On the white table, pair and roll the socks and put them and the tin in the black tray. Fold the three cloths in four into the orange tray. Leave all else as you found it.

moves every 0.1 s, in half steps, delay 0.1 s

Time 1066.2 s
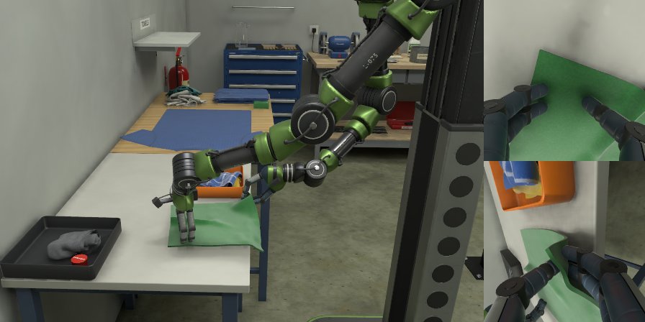C522 R506661577424565501565576499000t500493646i512505647m488506648e616586616 L460665528500600500467500594039t500529645i512473647m488473646e543571501

L496502480i500499500
L496502480i500498500
L498500480
L498500482500498500500
L498502484i500497500m500498500
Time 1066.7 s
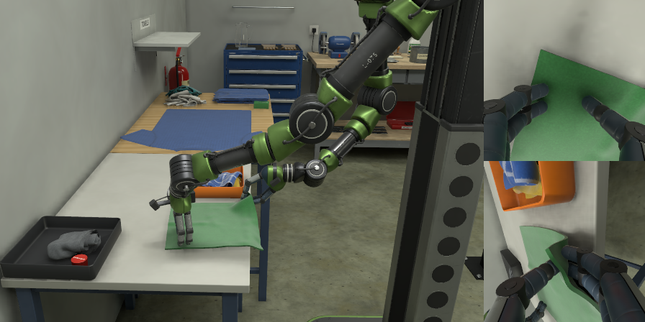C522 R506661577424565501565576499000t500493646i512505647m488506648e616586616 L459665525500600500466500594039t500529645i512473646m488473646e541571499

Li500497501
hold
Lm500498501
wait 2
L504498498t500506500i500492500m500493500
L504494498t500510500i500488500m500489500
L506484498500504502500t500511500i500487500m500488500
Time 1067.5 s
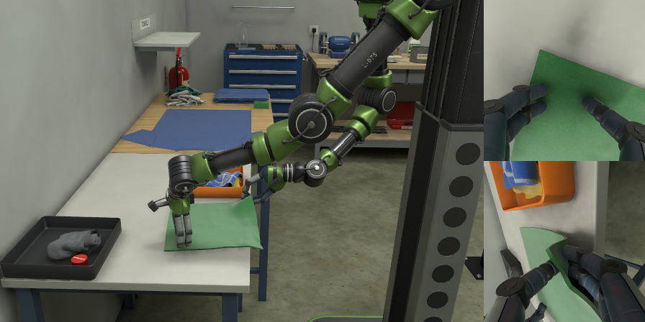C522 R506661577424565501565576499000t500493646i512505647m488506648e616586616 L458665523500600500465500594045t500532645i512470647m488470647e541571499

L508472498500506502500t500506500i500490500m500491500
L510460498500510502500t500501500i500497500m500498500
L512456496498514504500t500498500i500503500m500503500
L516460496496520508500i500505500
L520466496494528514500
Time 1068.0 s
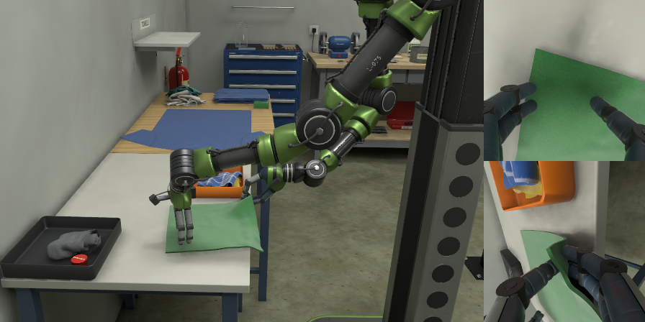C522 R506661577424565501565576499000t500493646i512505647m488506648e616586616 L460659523498600500472500596060t500538646i512461647m488462647e548575498

L522472496492534518500
L524474494490538520500
L526476494490540522500
L526476492490540522500
L526476494490540522500
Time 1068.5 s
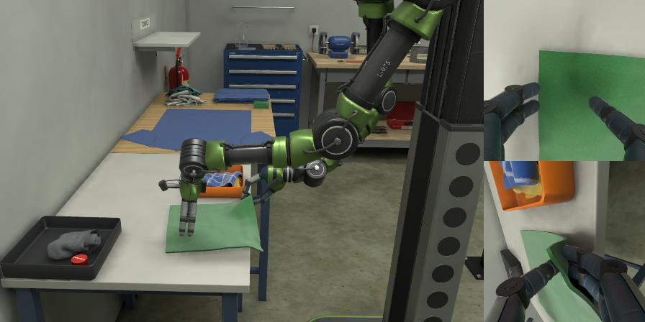C522 R506661577424565501565576499000t500493646i512505647m488506648e616586616 L463654521485599496494503600057t500538646i512464647m488464647e557580497

L524476492490540522500
L524476492490540522500
L524476492490540522500
L524478492490540522500
L526478492490540522500
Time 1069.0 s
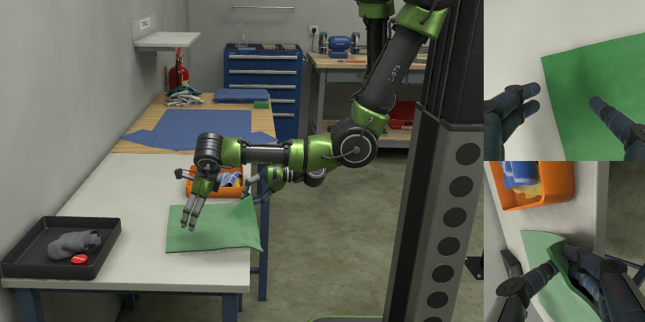C522 R506661577424565501565576499000t500493646i512505647m488506648e616586616 L468648520468595496522512597057t500538646i512464647m488464647e567584496

L524478492488540522500
L524480494486540520500
L524484496480540518500
L524486496476538516500
L526490496472538516500
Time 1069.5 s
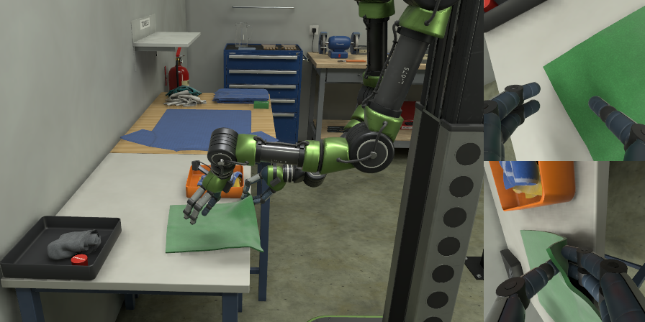C522 R506661577424565501565576499000t500493646i512505647m488506648e616586616 L472644518452588500547526584057t500538646i512464647m488464647e576587495

L526490494472538514500
L526492494470538514500
L524492496470536514500
L524494496470536514500
L524492496470536514500
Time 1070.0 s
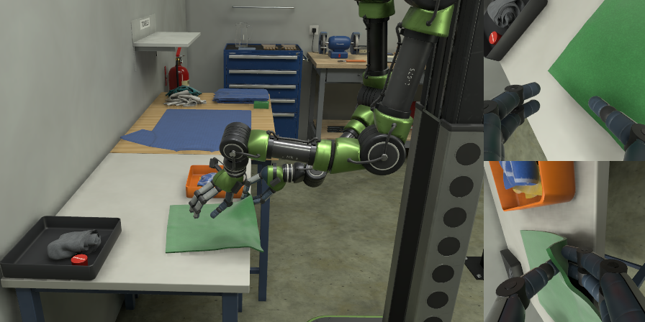C522 R506661577424565501565576499000t500493646i512505647m488506648e616586616 L477642517442582497564547561057t500538646i512464647m488464647e583588495

L526492494470538514500
L526492494472538516500
L526494494472538514500
L524492496470536514500
L524492496470536514500
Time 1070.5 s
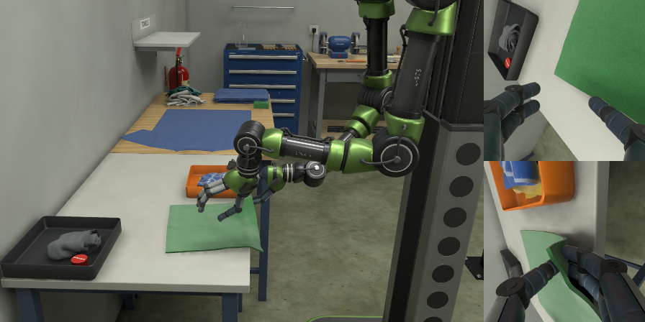C522 R506661577424565501565576499000t500493646i512505647m488506648e616586616 L482641516433574498570565530057t500538646i512464647m488464647e591589494

L524492496470536514500
L524494496468536512500
L524496496466534511500
L524498498466532507500
L524498498464532505500
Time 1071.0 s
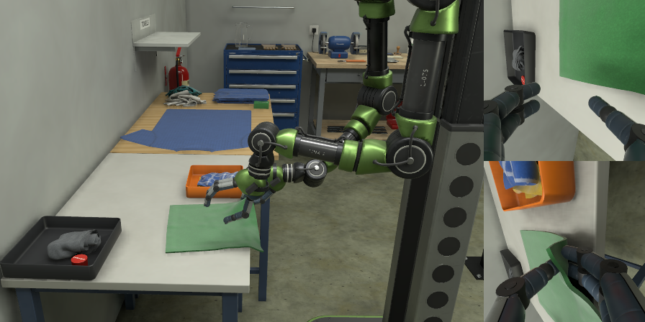C522 R506661577424565501565576499000t500493646i512505647m488506648e616586616 L486639515426567501567574495057t500538646i512464647m488464647e599589492

L524498500464532505500
L524498500462530505500
L526500500462530505500
L524500500462530505500
L524500500464530505500
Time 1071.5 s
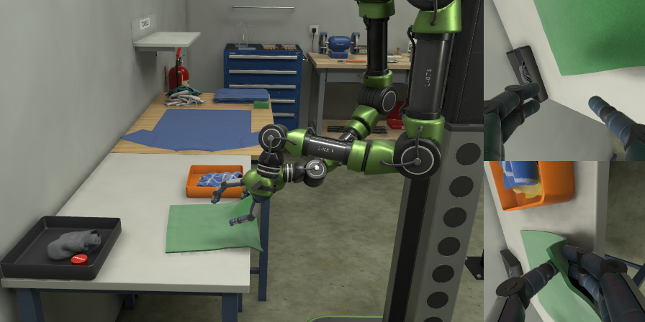C522 R506661577424565501565576499000t500493646i512505647m488506648e616586616 L491639515424565500559570461057t500538646i512464647m488464647e603589490

L524500500464530505500
L524500500464530503500
L524498500462530505500
L524498500462530505500
L524500500462530505500
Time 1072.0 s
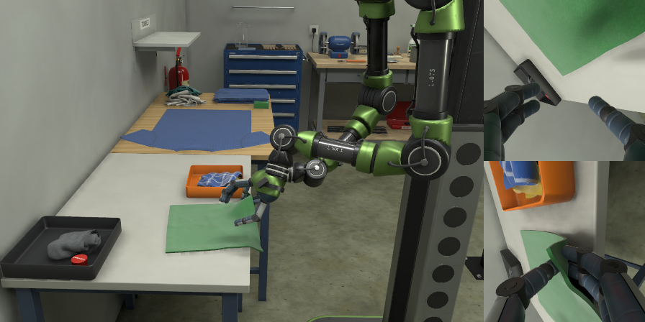C522 R506661577424565501565576499000t500493646i512505647m488506648e616586616 L496639515422563501545557431057t500538646i512464647m488464647e607588487

L524502500462530503500
L524504502462530503500
L524504504462530503500
L524506506462530503500
L526508506460528503500
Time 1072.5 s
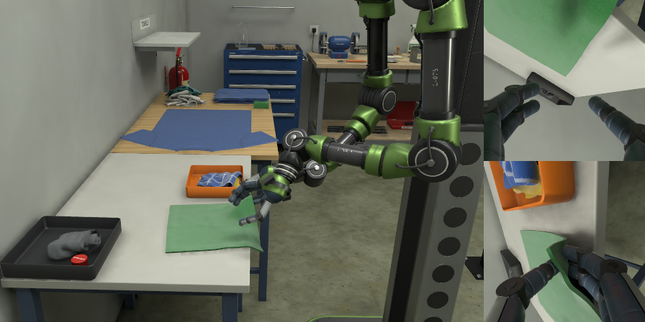C522 R506661577424565501565576499000t500493646i512505647m488506648e616586616 L500640515421561501526535410057t500538646i512464647m488464647e611587483

L526510506460528503500
L526510508460528501500
L526510508460528501500
L526510506460528501500
L526510506460528503500
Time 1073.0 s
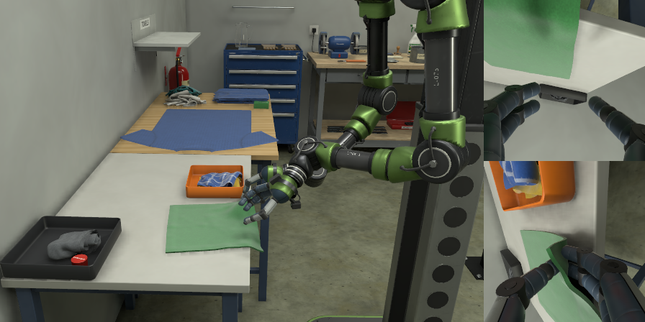C522 R506661577424565501565576499000t500493646i512505647m488506648e616586616 L506642517421561499506506400057t500538646i512464647m488464647e612587479

L524510506460528503500
L524510508460528503500
L524510508460528501500
L526510506460528501500
L526510506460528501500
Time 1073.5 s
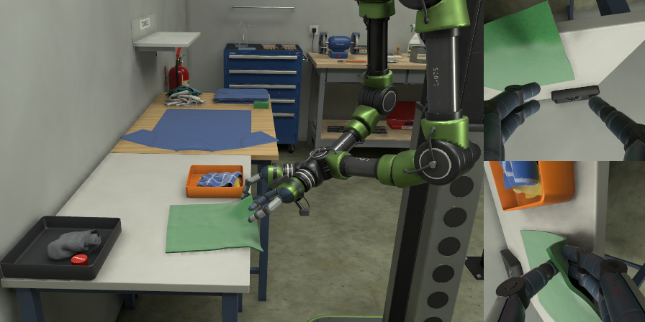C522 R506661577424565501565576499000t500493646i512505647m488506648e616586616 L511644518420560498485477404057t500538646i512464647m488464647e612586476

L528512508460528503500
L528516510460528501500
L530520510458528501500
L530524510458526499500
L530524512458526499500
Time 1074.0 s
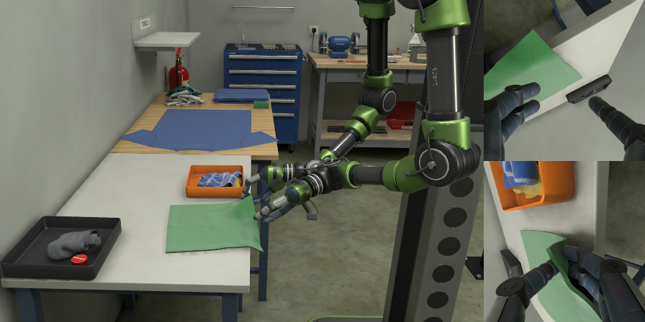C522 R506661577424565501565576499000t500493646i512505647m488506648e616586616 L516647520419559496467450420057t500538646i512464647m488464647e611585472

L530524512460526499500
L530526512460528499500
L532526512458528499500
L532526512458528499500
L532526512458526499500
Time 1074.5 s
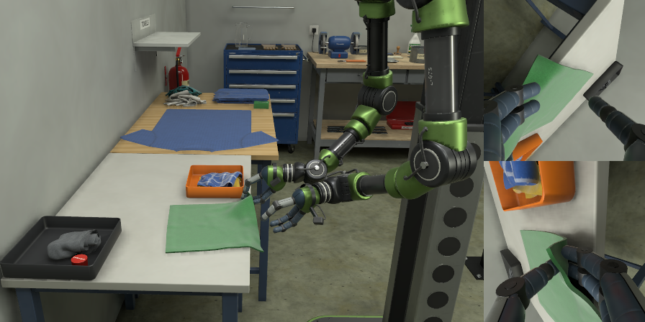C522 R506661577424565501565576499000t500493646i512505647m488506648e616586616 L523653523419558494452428450057t500538646i512464647m488464647e607585470

L530528510460526499500
L526532510464524499500
L522538510468520498500
L516544510474516498500
L510550510480514498500
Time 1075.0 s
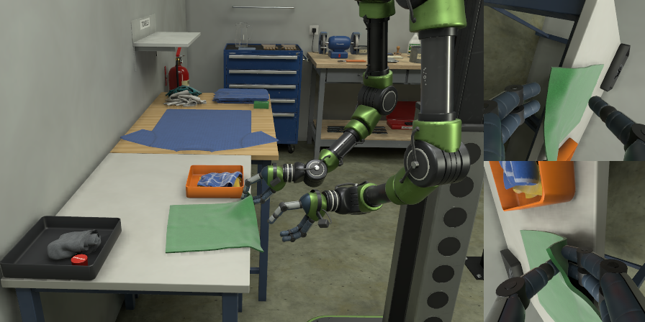C522 R506661577424565501565576499000t500493646i512505647m488506648e616586616 L529659524418557493446419478057t500538646i512464647m488464647e604586470

L506552508484512498500
L504548506488510498500
L504532504492506498500
hold
hold
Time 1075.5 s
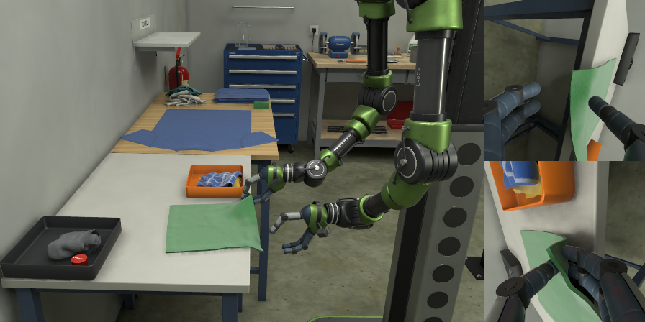C522 R506661577424565501565576499000t500493646i512505647m488506648e616586616 L530669526418556493444417493057t500538646i512464647m488464647e601587477

hold
hold
L502502500
L502506500498502500500
hold
hold
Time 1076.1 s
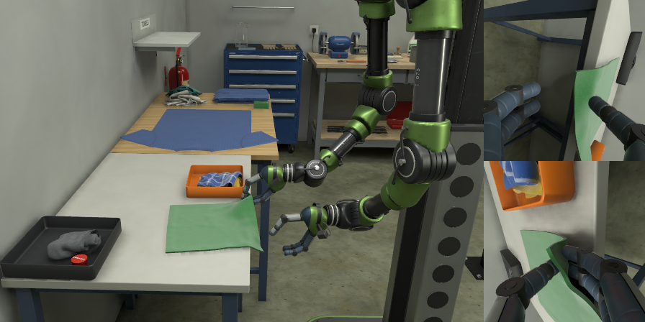C522 R506661577424565501565576499000t500493646i512505647m488506648e616586616 L530670526418557493443418494057t500538646i512464647m488464647e601588477

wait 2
L498500500
L496500500
L490502500500498500500
L486504500
L478504500
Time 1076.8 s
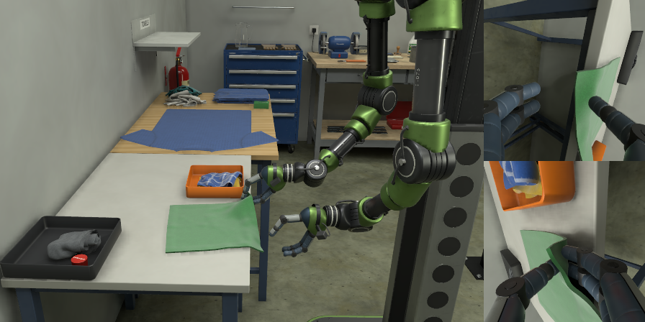C522 R506661577424565501565576499000t500493646i512505647m488506648e616586616 L530671526418557493443418495057t500538646i512464647m488464647e601588478

L472504500500498498500
L468504498
L464502497
L462502495
L462500495
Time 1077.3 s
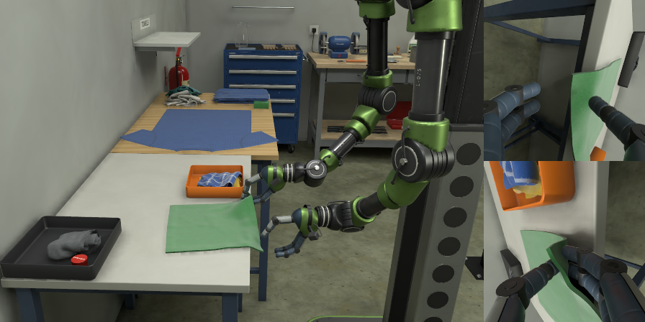C522 R506661577424565501565576499000t500493646i512505647m488506648e616586616 L523672526419558492443418494057t500538646i512464647m488464647e602588481

L462500495
L462498495
L466498497
L472498496
L480500498
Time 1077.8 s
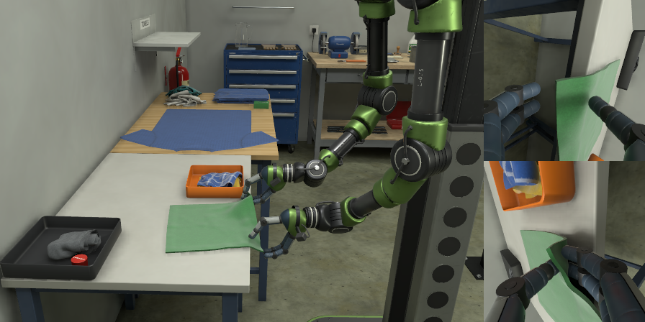C522 R506661577424565501565576499000t500493646i512505647m488506648e616586616 L515672525419558491442418494057t500538646i512464647m488464647e602588485

L488500498
hold
hold
hold
L502496500500498502500t500496500i500504500m500504500
L502494500t500495500i500505500m500505500
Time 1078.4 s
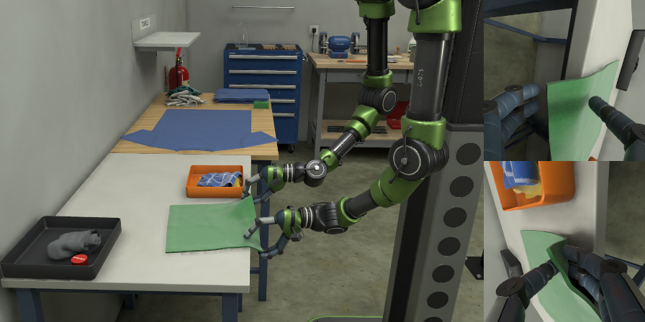C522 R506661577424565501565576499000t500493646i512505647m488506648e616586616 L512672525419558492443418494057t500538646i512464647m488464647e602589486

L502494500t500495500i500505500m500505500
Lt500495500i500505500m500505500
L502496500t500495500i500505500m500505500
Lt500495500i500505500m500505500
L500494500t500495500i500505500m500506500
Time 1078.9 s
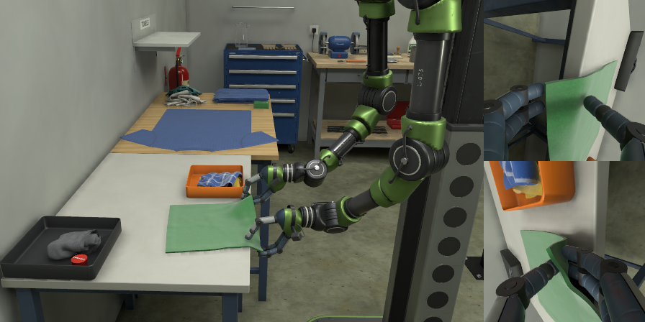C522 R506661577424565501565576499000t500493646i512505647m488506648e616586616 L512671524418557491443418493043t500531646i512470647m488470647e602589486

Lt500495500i500505500m500506500
L500494500t500495500i500505500m500506500
L502496500t500495500i500505500m500506500
L502496500t500495500i500505500m500506500
L502496500t500495500i500505500m500506500
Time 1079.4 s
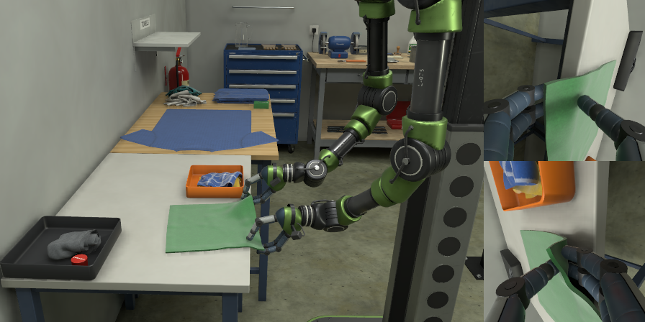C522 R506661577424565501565576499000t500493646i512505647m488506648e616586616 L512670524418557491443418493028t500523646i512477647m488478647e603588485

Lt500495500i500505500m500506500
L502494500t500495500i500505500m500506500
Lt500495500i500505500m500506500
Lt500495500i500505500m500506500
L500496498t500495500i500505500m500506500
